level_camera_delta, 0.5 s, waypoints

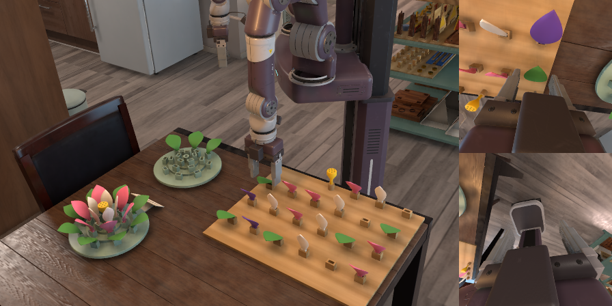R -69 660 1635, 0 100 0, 1 0 100, 94. L 41 807 1127, 1 100 0, -78 1 62, 62. Base. Camera 872, -4 54 84, 100 7 0

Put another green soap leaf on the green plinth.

R500500500 L500509500500500500460 B500500500
